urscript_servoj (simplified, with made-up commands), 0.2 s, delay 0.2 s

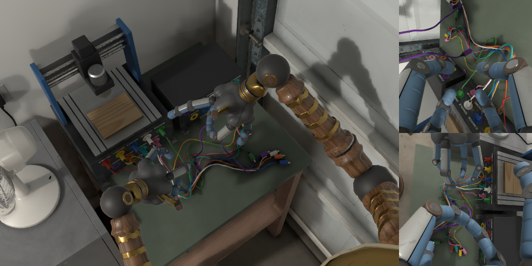R joints 49 45 -51 107 65 -100 70, 724 -225 1135, 27 50 -82, 80 -59 -9, 0, tips 0 -4 162, 115 0 177, 0 13 161, -116 0 177. L joints -10 23 -5 93 41 -83 -4, 743 -105 987, 26 -72 -64, -82 20 -54, 62, tips 0 41 179, 40 0 179, 0 -40 179, -40 0 179. Torso joints 451. Base. Camera 157 167 2301, 42 -27 -87, -58 -81 -3
right: servoj([0.8625, 0.7825, -0.8825, 1.8719, 1.1422, -1.7460, 1.2294])
right: rq_move(255)
right: set_thumb([0.000, -0.004, 0.162])
right: set_index([0.115, 0.000, 0.177])
right: set_middle([0.000, 0.013, 0.161])
right: set_ring([-0.116, 0.000, 0.177])
left: servoj([-0.1690, 0.3987, -0.0895, 1.6165, 0.7217, -1.4471, -0.0646])
left: rq_move(175)
left: set_thumb([0.000, 0.041, 0.179])
left: set_index([0.040, 0.000, 0.179])
left: set_middle([0.000, -0.040, 0.179])
left: set_ring([-0.040, 0.000, 0.179])
set_torso([0.451])
set_base([0.000, 0.000, 0.0000])

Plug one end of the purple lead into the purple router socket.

right: set_thumb([0.000, 0.002, 0.156])
right: set_index([0.116, 0.000, 0.177])
right: set_middle([0.000, 0.003, 0.154])
left: rq_move(174)
left: set_thumb([0.000, 0.040, 0.179])
left: set_index([0.041, 0.000, 0.179])
left: set_middle([0.000, -0.041, 0.179])
set_base([0.000, 0.000, 0.0001])
